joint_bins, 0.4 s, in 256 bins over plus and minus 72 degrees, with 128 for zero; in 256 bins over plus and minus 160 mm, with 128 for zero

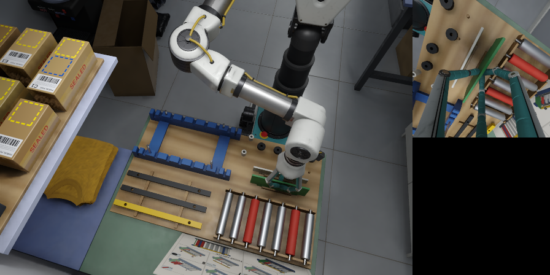R joints 74 22 -97 100 72 -80 81, 533 8 846, 0 0 -100, 100 -1 0, 1, tips 0 -9 197, 4 4 196, -4 4 197. Torso joints 430. Base. Camera 921 -117 1765, -47 -14 -87, -26 96 -2

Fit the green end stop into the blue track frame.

132 130 130 132 132 125 128 44 128 129 128 128 127 128 128 127 128 128 128 128 128
